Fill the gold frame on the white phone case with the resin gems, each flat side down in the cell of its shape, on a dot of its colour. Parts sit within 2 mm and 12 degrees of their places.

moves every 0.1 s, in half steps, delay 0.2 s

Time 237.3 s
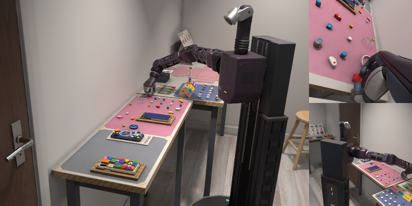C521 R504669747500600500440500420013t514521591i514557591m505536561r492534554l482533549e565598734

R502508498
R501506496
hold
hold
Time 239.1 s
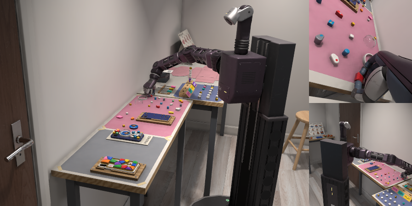C521 R504672746500600500440500420006t514525591i515550592m505536560r492534554l482533548e564598734

R501478496
R502458492
R499440473500506498500
R496432450500512498500
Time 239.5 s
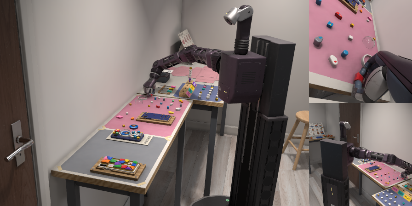C521 R503668746500600500440500420006t514525591i515550592m505536560r492534554l482533548e567597735

R490444418500518500500
R487466393500524502500
R484486378500528500500
R485494373500530500500e510500500
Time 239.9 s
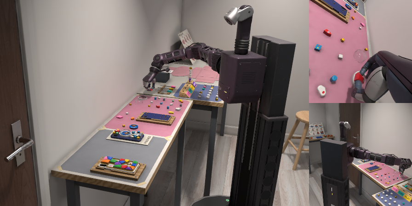C521 R502657731500600501431500428006t514525591i515550592m505536560r492534554l482533548e578594738

R483498370498530500500
R483498370498530500500
R485500371498530500500
R485500371498530500500
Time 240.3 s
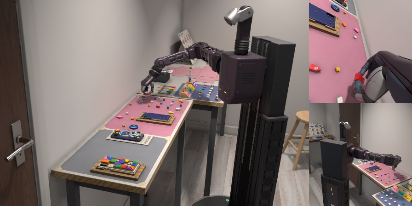C521 R498656705501600501417501444006t514525591i515550592m505536560r492534554l482533548e577594738

R485500373498530500500
R483500372500530502500e410510470
R482500374500530502500
R480498374500532502500
